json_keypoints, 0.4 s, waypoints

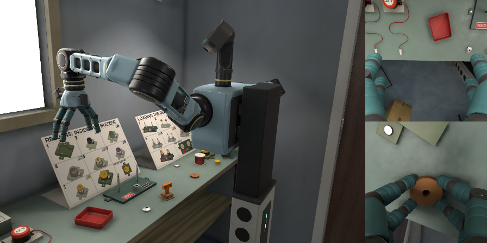R 231 -496 17, 0 0 -100, 50 -86 0, 25, tips 19 -20 130, 19 21 131, -19 21 131, -19 -21 130. L 327 465 358, 0 0 -100, 0 -100 0, 112, tips 19 66 131, 19 -66 131, -19 -66 131, -19 66 131. Base. Camera -414 1036 622, 51 -82 -24, -85 -53 3
{"right": {"points": [230.5, -495.8, 137.0, 219.2, -476.0, 17.0, 242.1, -515.1, 16.9], "thumb": [19.0, -20.1, 130.1], "index": [18.6, 21.4, 130.9], "middle": [-18.6, 21.0, 130.6], "ring": [-18.6, -21.4, 130.4]}, "left": {"points": [327.6, 464.8, 477.9, 327.4, 398.9, 358.0, 327.4, 530.6, 357.9], "thumb": [18.6, 66.1, 131.0], "index": [18.6, -66.2, 131.0], "middle": [-18.6, -66.1, 131.0], "ring": [-18.6, 66.1, 131.0]}, "base": [0.0, 0.0, 0.000]}

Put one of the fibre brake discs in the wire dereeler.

{"right": {"points": [245.7, -448.3, 197.9, 235.4, -436.9, 78.0, 256.5, -459.2, 77.9], "thumb": [18.6, -10.0, 126.8], "index": [18.6, 3.3, 124.5], "middle": [-18.6, 3.4, 124.3], "ring": [-18.6, -4.1, 124.1]}, "left": {"points": [327.3, 465.0, 477.9, 327.2, 399.1, 358.0, 327.2, 530.8, 357.9]}, "base": [-0.1, -0.1, 0.000]}
